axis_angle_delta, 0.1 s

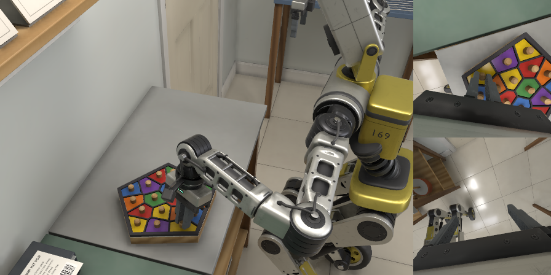R 320 -440 153, 0 0 -100, 0 -100 0, 110. L 310 500 54, 7 19 -98, 94 -34 0, 15. Base. Camera -47 1096 901, 34 -69 -64, -90 -44 0

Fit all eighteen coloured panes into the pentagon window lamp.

right position: 0.0 0.0 0.0
left position: 0.0 0.0 0.0; gripper: 2.5
